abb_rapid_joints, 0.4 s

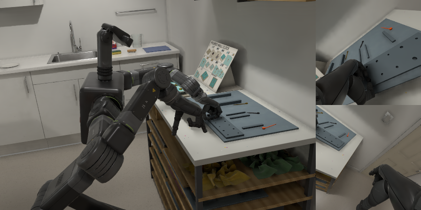R joints 129 91 -82 135 92 -92 45, 340 -339 185, 0 1 -100, 100 0 0, 65, tips 15 -9 124, 15 99 126, 7 44 74, -10 40 66, -21 39 60. L joints 95 32 -90 109 50 -91 93, 528 105 13, 1 0 -100, -96 -27 -1, 9, tips 18 -30 106, 18 -64 108, 6 -44 74, -10 -40 66, -21 -39 60. Torso joints 209. Base. Camera 181 -1267 645, 5 93 -36, 99 -9 -7
T_ROB_R: MoveAbsJ [129.2,90.7,-82.0,134.9,92.4,-92.0,44.5], vmax, fine, tool0;
T_ROB_R: g_MoveTo 64.9;
T_ROB_R: Set_thumb [15.4,-8.8,124.1];
T_ROB_R: Set_index [15.0,98.5,125.9];
T_ROB_R: Set_middle [6.5,43.6,74.4];
T_ROB_R: Set_ring [-9.6,40.3,65.7];
T_ROB_R: Set_little [-21.4,39.3,59.6];
T_ROB_L: MoveAbsJ [94.8,32.4,-89.8,109.2,50.3,-91.2,92.5], vmax, fine, tool0;
T_ROB_L: g_MoveTo 9.4;
T_ROB_L: Set_thumb [17.8,-29.6,106.4];
T_ROB_L: Set_index [17.6,-64.1,107.6];
T_ROB_L: Set_middle [6.1,-43.8,73.7];
T_ROB_L: Set_ring [-9.9,-40.1,66.3];
T_ROB_L: Set_little [-21.5,-39.2,59.7];
Set_torso [208.9];
Set_base [0.0,0.0,0.0];

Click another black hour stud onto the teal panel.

T_ROB_R: g_MoveTo 64.6;
T_ROB_R: Set_thumb [15.3,-8.9,124.3];
T_ROB_R: Set_index [14.9,102.5,125.0];
T_ROB_R: Set_middle [6.6,43.7,73.7];
T_ROB_R: Set_ring [-9.7,40.3,65.1];
T_ROB_R: Set_little [-21.2,39.4,59.6];
T_ROB_L: MoveAbsJ [94.7,32.3,-89.9,109.1,50.3,-91.2,92.6], vmax, fine, tool0;
T_ROB_L: g_MoveTo 2.1;
T_ROB_L: Set_thumb [17.8,-34.6,106.4];
T_ROB_L: Set_index [18.6,-59.1,107.6];
T_ROB_L: Set_middle [5.7,-44.0,73.7];
T_ROB_L: Set_ring [-10.0,-40.0,66.3];
T_ROB_L: Set_little [-21.3,-39.2,60.0];
Set_base [0.0,-0.1,0.0];
